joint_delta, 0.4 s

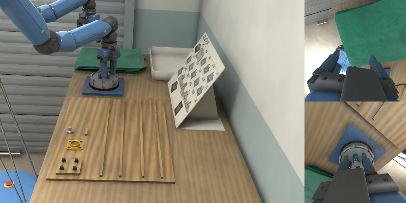R joints -26 28 70 0 -98 92, 548 14 79, 0 0 -100, -91 -41 0, 42. L joints 16 24 86 0 -111 30, 553 352 137, 0 0 -100, 72 -70 0, 94. Torso joints 735. Base. Camera 43 -1519 777, 38 80 -46, 91 -40 7

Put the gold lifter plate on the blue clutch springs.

R501498525500477499502 B500500500
